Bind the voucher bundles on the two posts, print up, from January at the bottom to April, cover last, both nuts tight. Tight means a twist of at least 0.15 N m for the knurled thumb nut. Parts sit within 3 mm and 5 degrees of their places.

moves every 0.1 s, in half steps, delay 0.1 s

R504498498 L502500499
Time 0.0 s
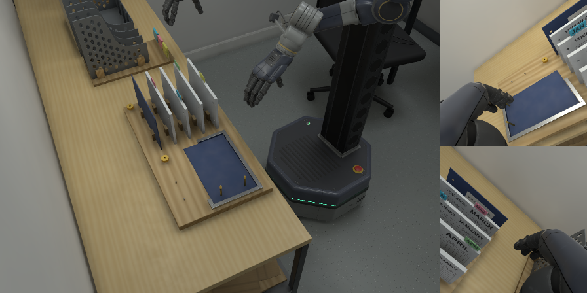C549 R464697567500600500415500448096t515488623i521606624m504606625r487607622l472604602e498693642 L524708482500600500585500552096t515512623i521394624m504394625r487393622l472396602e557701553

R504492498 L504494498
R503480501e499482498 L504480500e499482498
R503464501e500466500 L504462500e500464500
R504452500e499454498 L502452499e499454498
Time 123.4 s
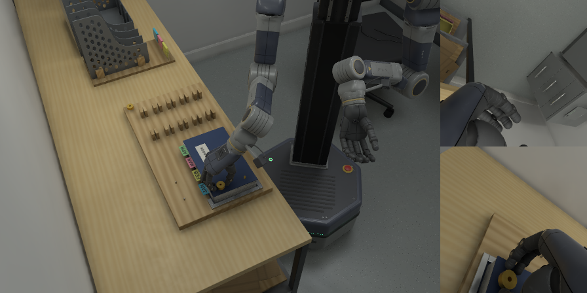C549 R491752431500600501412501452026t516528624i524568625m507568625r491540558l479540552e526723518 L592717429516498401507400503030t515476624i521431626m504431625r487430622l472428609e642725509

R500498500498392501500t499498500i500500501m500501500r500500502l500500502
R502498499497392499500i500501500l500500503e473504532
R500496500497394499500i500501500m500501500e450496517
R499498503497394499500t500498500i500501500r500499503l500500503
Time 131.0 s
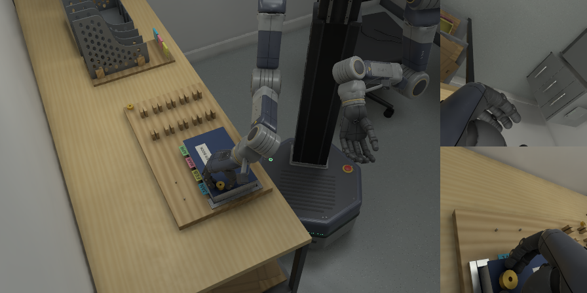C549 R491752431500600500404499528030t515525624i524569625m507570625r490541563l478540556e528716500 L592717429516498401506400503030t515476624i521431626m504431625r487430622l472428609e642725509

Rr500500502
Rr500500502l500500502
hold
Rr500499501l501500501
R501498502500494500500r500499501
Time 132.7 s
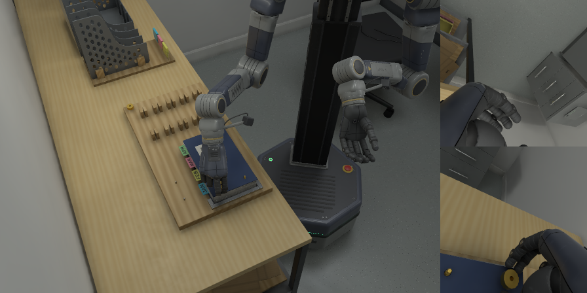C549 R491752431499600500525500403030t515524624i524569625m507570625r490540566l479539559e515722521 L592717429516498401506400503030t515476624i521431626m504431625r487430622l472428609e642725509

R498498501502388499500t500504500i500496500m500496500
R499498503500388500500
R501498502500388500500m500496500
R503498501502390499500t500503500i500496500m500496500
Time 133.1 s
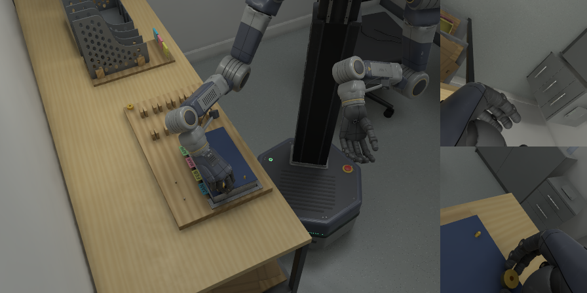C549 R491752431499600499589501454023t515528624i524566625m507566625r490540566l479539559e499711507 L592717429516498401506400503030t515476624i521431626m504431625r487430622l472428609e642725509

R501496502t500503500m500499500
R501496502500528500500i500497500m500501500e504516522
R502498504498590501500i499499500m499499500
R503498505497610499500t501507498i499496499m499496499r500500498l500500498
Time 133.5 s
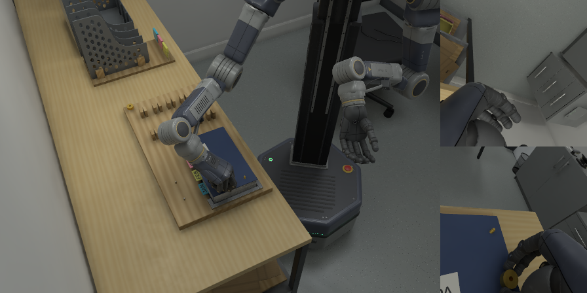C549 R491752431499600500586501450021t515529624i524564625m507566625r490540566l479539559e499712509 L592717429516498401506400503030t515476624i521431626m504431625r487430622l472428609e642725509

R502498504497612499500t501512497i499494498m499493498r500500497
R501498502500612500500r500500497l501500497
R501498502500610500500t502511497i499493498m500492497r500500497
R501498502500608500500r500500497l501501498
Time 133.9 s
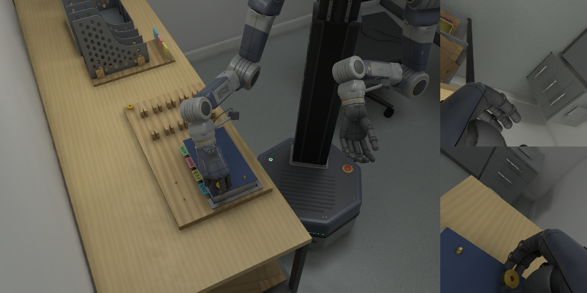C549 R491752431500600500521500402017t515532624i524564625m506564625r490540563l479539556e515722522 L592717429516498401506400503030t515476624i521431626m504431625r487430622l472428609e642725508

R501498502500606500500t501511497r500500497l500500498
R501498502498606501500r500500497l500500498e552510507
R501498502498606501500e549504486
R501498502500606500500r500501497l500501498
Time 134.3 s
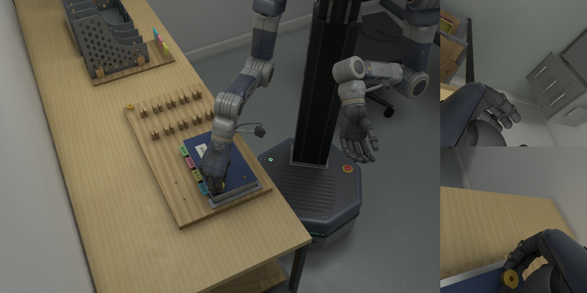C549 R491752431500600500445500417017t516532624i524563625m506564625r490540559l479540554e526725525 L592717429516498401506400503030t515476624i521431626m504431625r487430622l472428609e642725508

R501498502500606500500t500510497m500493498l500501498
R499498503501608502500
R499498503501612502500t500507498i499495499m500495499e507474415
R499498503500612500500t500502500i500499500m500499500r500500501l500500501
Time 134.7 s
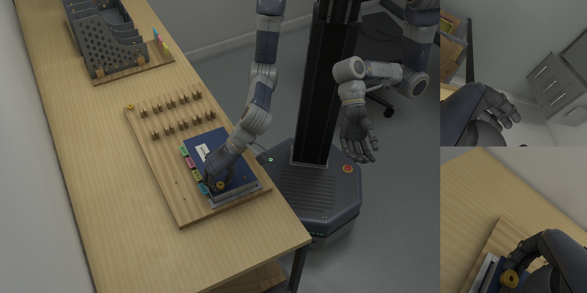C549 R491752431500600500402500483018t516531624i524563625m506563625r490541557l478541552e528722512 L592717429516498401507400503030t515476624i521431626m504431625r487430622l472428609e642725508

R501498502500584500500t500499500i500502500m500502500
R502498504500500500500t500499500i500503500m500503500
R500498504500424500500t500497500i500504500m500504500
R498498505500394500500t500497500i500504500m500504500
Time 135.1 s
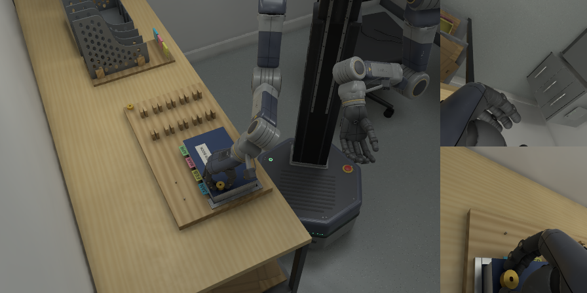C549 R491752431500600500400500491023t516529624i524566625m506567626r490541558l478541553e528721510 L592717428516498401507400503030t515476624i521431626m504431625r487430622l472428609e642725509

R501498502500390500500
R501498502498390501500t500498500r500500502l501499502
R500498500498392501500t500498500r500500504l501498503e488510550
R500498500498394501500t500498500i499501500l501498503e468504530
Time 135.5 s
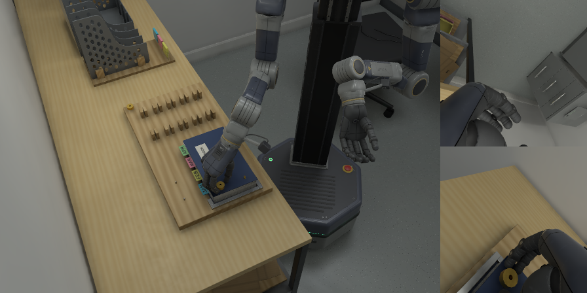C549 R491752431500600501439500421029t515526624i524569625m506570626r490540560l479540555e527725524 L592717429516498401507400503030t515476624i521431626m504431625r487430622l472428609e642725509

R500498500498394501500r500500502l500499503e451496514
R498498501497394499500t500499500r500500502
R498498501499394498500r500500502l500500502
R501496502500392500500r500500502
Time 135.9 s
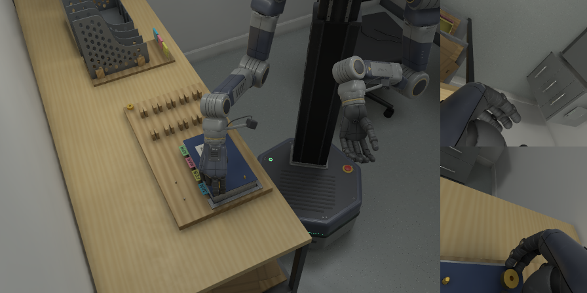C549 R491752431499600500513500401030t515524624i523570625m506570626r490540563l479538558e516723523 L592717429516498401506400503030t515476624i521431626m504431625r487430622l472428609e642725508

R500496500500390500500r500500502l500500501
R500498500500388500500r500500502l500501501
R500498500500388500500t500503500i500497500m500496500
R501496502500390500500t500504500i500495500m500494500
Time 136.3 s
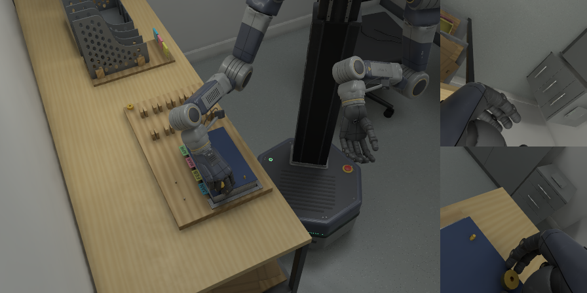C549 R491752431499600500582501443029t515525624i523569625m506569626r490540566l478539559e500713510 L592717429516498401506400503030t515476624i521431626m504431625r487430622l472428609e642725509

R501496502500394500500t500504500
R501496502499432498500t500504500i500495500m500496500
R501496502501476497500t500504500i500496500m500500499
R502498504500496500500t500501500i500499500m500498499
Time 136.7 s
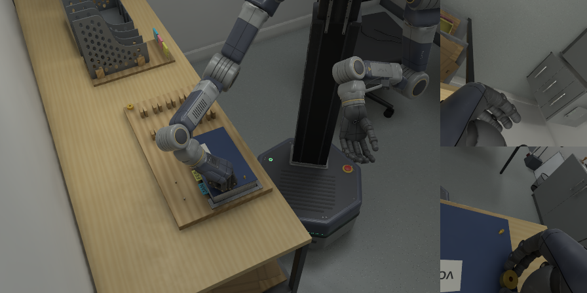C549 R491752431500600500600500491020t515529624i524564626m506564626r490540566l478539559e494703499 L592717428516498401506400503030t515476624i521431626m504431625r487430622l472428609e642725509

Rt500506498i500497499m500495498r500500498l501500499
Rt501508497i499496498m500494498r500500497l501500497
R501498502501506502500
R501500502501542502500t501509498i499496499m500493498r500500497l501500497
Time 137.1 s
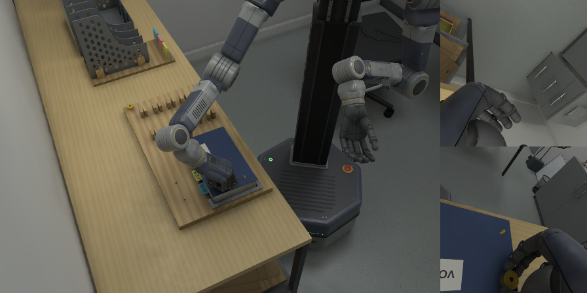C549 R491752431500600500599500490018t515530624i523563625m507564625r490540563l479539557e494703499 L592717429516498401506400503030t515476624i521431626m504431625r487430622l472428609e642725509

R501500502500584500500r500500497e526556565
R502498504500606500500t501510498i500495499l500500498
R502498504500612500500t501511497i499494498m499492497r499500497l500500498
R501500502500612500500t502512496l500500498
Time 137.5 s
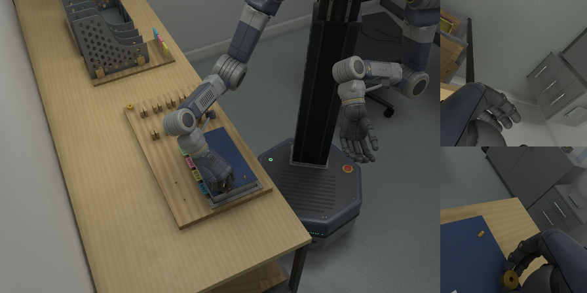C549 R491752431500600500568501427018t515531624i524563625m507564626r490540560l479539554e503716514 L592717429516498401506400503030t515476624i521431626m504431625r487430622l472428609e642725509

R501500502500612500500m499491497r500501497l500501498
R502498504499610503500i499493498l500501498
R502498504499606503500r500501498
R501498502498606501500e555514518
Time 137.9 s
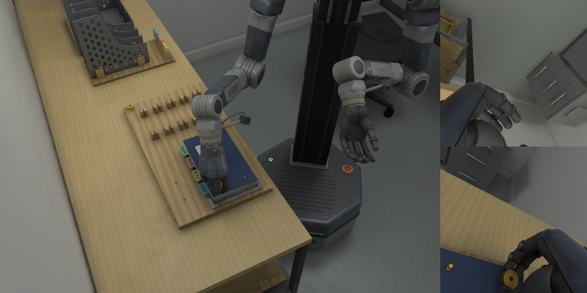C549 R491752431499600501493501400017t516531623i524564625m506563626r490541557l479540552e519724525 L592717429516498401506400503030t515476624i521431626m504431625r487430622l472428609e642725509

R501498502500606500500t500511497r499501499l500501499e552508498
R502498504500606500500e541502479
R502500504501606502500
R501500502501608502500r500502499
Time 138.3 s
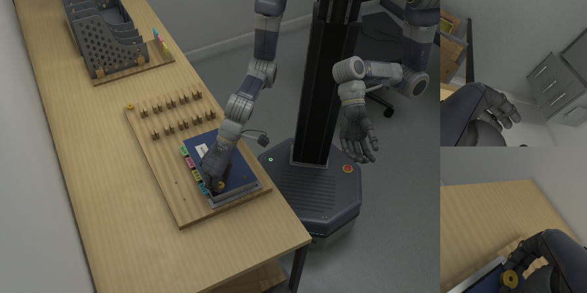C549 R491752431500600500424500435017t516531624i524563625m506563626r490542556l478541551e527724522 L592717429516498401506400503030t515476624i521431626m504431625r487430622l472428609e642725508

R501498502501610502500m500493497r500501499
R501498502500612500500t500506499i499497500m500497499
R501498502500610500500t500501500i500501500m500501500r500499501
R501498502501554502500t500499500i500502500m500502500
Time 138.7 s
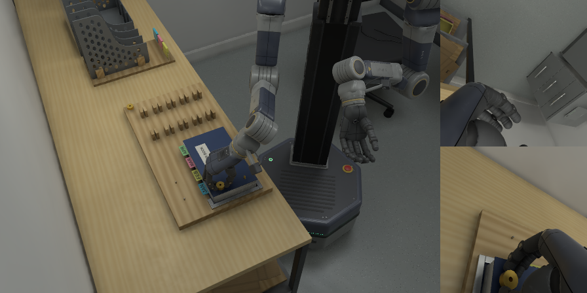C549 R491752431500600500401500512019t516530624i524564625m506563626r490542556l478541551e527718504 L592717429516498401506400503030t515476624i521431626m504431625r487430622l472428609e642725508

R502498504501464502500t500498500i500503500m500503500
R500498504499406498500t500496500i500504500m500503500
R500498504499390498500m500504500
R499498503500390500500m500504500r500499502l500499501
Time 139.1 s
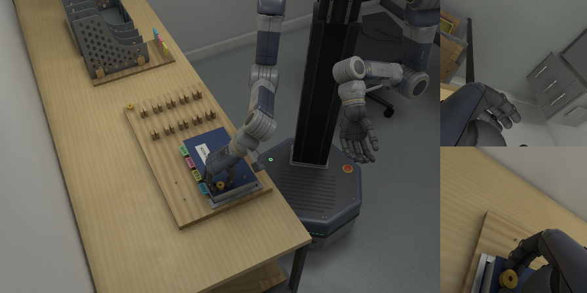C549 R491752431500600501407500463026t516526624i524568625m506567626r490542557l478541551e527723516 L592717429516498401507400503030t515476624i521431626m504431625r487430622l472428609e642725509

R500498500500392500500t500498500i500501500r500499504l500499503
R500498500498394501500i500501500l501497504e484506541
R500498500497396499500r500499506l501499505e464500528
R499498503499398498500
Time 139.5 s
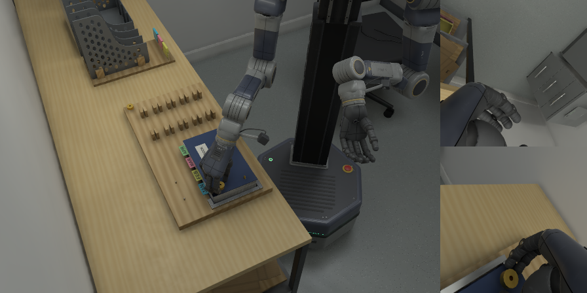C549 R491752431499600501462501408030t516525624i524569625m506570626r490540562l479539555e523724525 L592717429516498401507400503030t515476624i521431626m504431625r487430622l472428609e642725508

R499498503499396498500t499499500r500500504l500500502e449490486
R500496500499394498500r500500502l500500502
R498496501499392498500
R500498500499390498500t500504500i500495500m500494500r500500501l500500502
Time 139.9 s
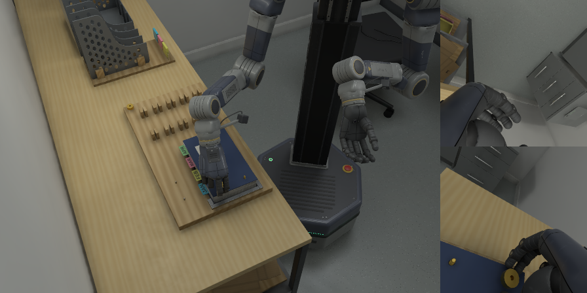C549 R491752431499600501539501408031t515524624i524569625m506570626r490540566l478539558e511721519 L592717429516498401506400503030t515476624i521431626m504431625r487430622l472428609e642725508

R500498500499388498500
R500496500499388498500t500504500i500495500m500494499
R500496500500388500500t500504500i500496500m500499499
R501496502500416500500i499500500
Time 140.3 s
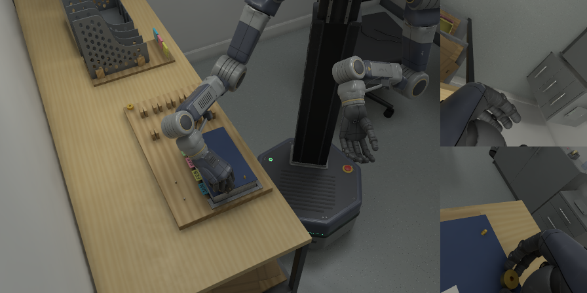C549 R490752431499600500595501467021t515529624i524565626m506565625r490540566l478539559e496708504 L592717429516498401506400503030t515476624i521431626m504431625r487430622l472428609e642725508

R502496504500500500500t500501500i499498500m500499500
R502498504500576500500t500505499i499495499m500496499r500500498l501500499
R503498505498608501500t501508497i499494498m500494498r500500497l501500497
R502498504498612501500t501509497r500500497
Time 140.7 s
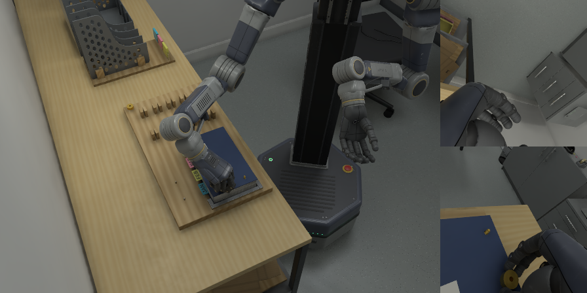C549 R491752431499600501578501438018t514531624i523563626m506564625r490540565l479539558e502714511 L592717429516498401506400503030t515476624i521431626m504431625r487430622l472428609e642725509

R501498502500612500500t502509497i499495498m500493497r500500497l501500497
R501498502500610500500t502510497i499494498m500492497r500500497
R501498502499608503500i499493498r500500497l501501498
R501498502499608503500r500500497l500500498
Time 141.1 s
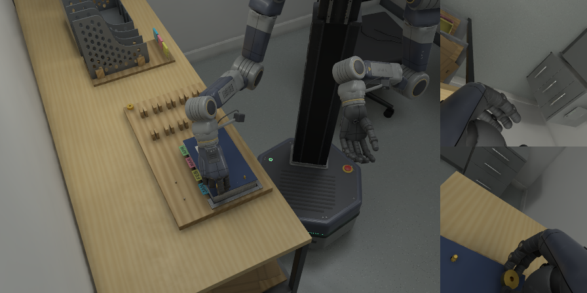C549 R491752431500600501507501400017t515531623i524564625m506564625r490540561l479539555e517723523 L592717429516498401506400503030t515476624i521431626m504431625r487430622l472428609e642725508

R501496502498606501500l500500498e551510516
R501498502498606501500r500501497l500500498e548504493
R501498502501606502500e536500474
R501498502501606502500
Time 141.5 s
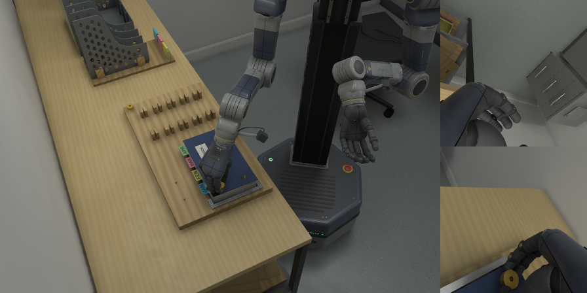C549 R491752431500600501434500425017t515531623i524564625m506564625r490541558l479540552e527725523 L592717429516498401506400503030t515476624i521431626m504431625r487430622l472428609e642725508

R501498502500608500500r499501499l500501499
R499498503498612501500t500508498i499495499m500494498
R499498503501612502500t500503499i500498499m500498499r500500499
R501496502501606502500t500499500i500501500m500501500r501499500l500499501
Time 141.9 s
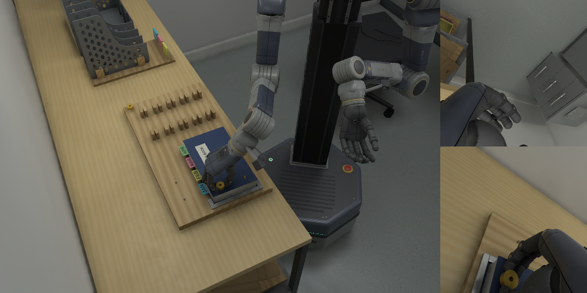C549 R491752431500600500400500497018t515530624i524563625m506563625r490541557l478541552e528720508 L592717429516498401506400503030t515476624i521431626m504431625r487430622l472428609e642725508

R502496504501570502500t500499500i500503500m500503500
Rt500498500i500504500m500504500
R500498504500504500500t500497500i500503500m500504500
hold
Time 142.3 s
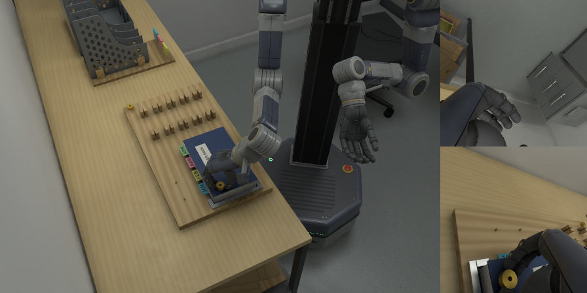C549 R491752431499600501404499528025t515528624i524567625m506568625r491540557l478539553e529716500 L592717429516498401507400503030t515476624i521431626m504431625r487430622l472428609e642725509

R500498500500494500500i500502500r500499502l501500502
R499500498499458498500t500498500m500501500r499501505l501500503
R500500500498416496500r499501505l501499503
R500500504499394498500t500498501r500499504l500499503
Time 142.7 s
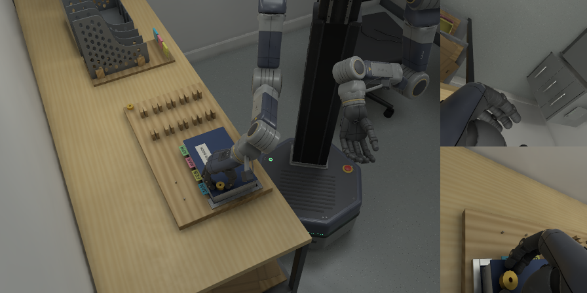C549 R491752430501600500400501497029t515526624i524569625m506569625r490541561l479539555e528720508 L592717428516499401507400503030t515476624i521431626m504431625r487430622l472428609e642725509

R500498504498390501500r500499503
R502498504498390501500r500500502l500500502
R501498502498392501500r500500502e491510553
R500498500498396501500r500500502l500500502e475504536
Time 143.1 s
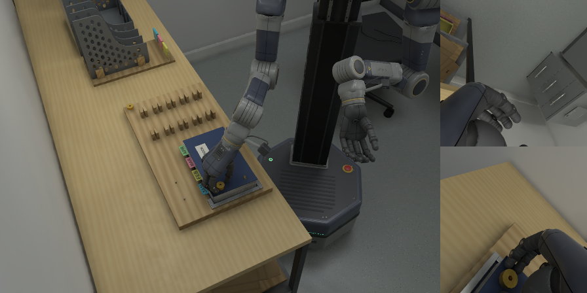C549 R491752431500600501434501425030t515524625i524569625m507570625r490540564l479538558e527725523 L592717429516498401506400503030t515476624i521431626m504431625r487430622l472428609e642725508

R500498500497398499500e460498519
R499500503499398498500r500501501l500501501
R498498501500396500500
R500498500500392500500
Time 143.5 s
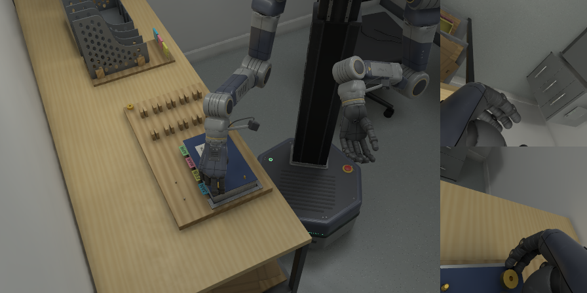C549 R491752431500600500505500400030t515524625i524569625m507570625r490540566l478539559e518723523 L592717429516498401506400503030t515476624i521431626m504431625r487430622l472428609e642725509

R500498500499390498500
R498498501499390498500t500506500i500496500m500496500
R499498503500388500500
R501498502500388500500t500506500i500496500m500495500
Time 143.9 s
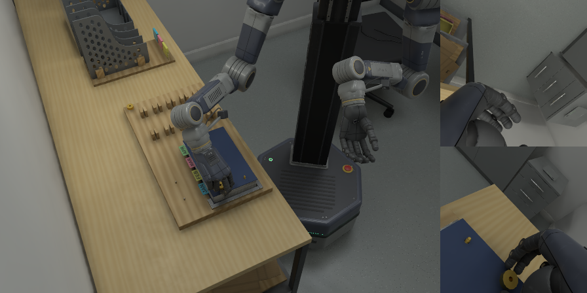C549 R490752431500600500577500436023t515528625i524566625m506567625r490540566l478539559e503715511 L592717429516498401506400503030t515476624i521431626m504431625r487430622l472428609e642725509

R503496501500388500500i500496500m500495500
R501496502499440498500t500503499i499499500m500499500
R501496502499528498500t501509497i499497499m500498498r500500498l501500498e505518524
R502498504500590500500t501512496i499496498m500497498r500500497
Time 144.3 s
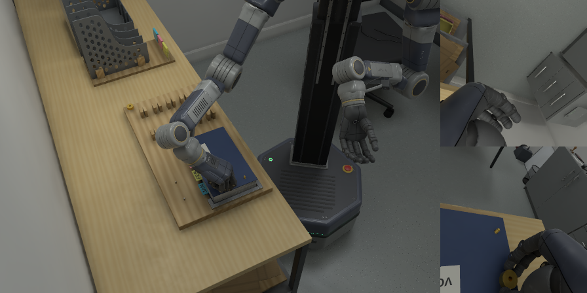C549 R490752430500600500595500468019t515531624i524565625m507565625r490541566l479539559e496708503 L592718428516499401506400503030t515476624i521431626m504431625r487430622l472428609e642725509

R503498505500610500500t501508498l501500497
R504498503500612500500t502509498i499495499r500500497
R503498501500612500500t503510497i499494499m499495498r500500497l500500498
R503498501500610500500t503511497m499494498l500500498
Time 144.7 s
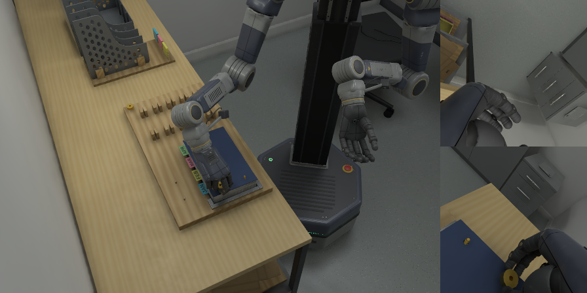C549 R490752431501600500541500409018t514532624i524565625m506565625r491540562l479539556e511721519 L592717429516498401506400503030t515476624i521431626m504431625r487430622l472428609e642725508

R503498501501608502500i499494498r499500497l500500498
R503496501499608503500t502513496i499493498m500494498l500501498
R503496501499606503500r500501497l500501498e555510510
R502496499499606503500e551502487
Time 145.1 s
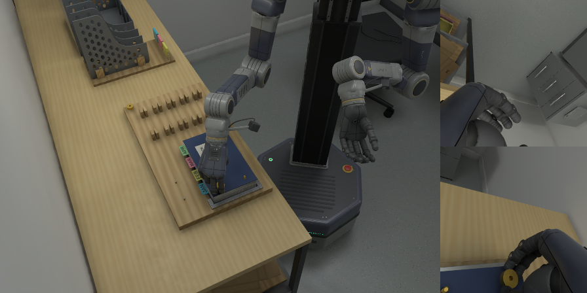C549 R491752431501600500463501407018t515532624i524565625m506564624r490540559l479540553e524725525 L592717429516498401506400503030t515476624i521431626m504431625r487430622l472428609e642725508

R502498499501606502500r500501498l500501498
R502498499500608500500
R500496500501610502500
R500496500501610502500t502508498i499495499m500497499r500501499
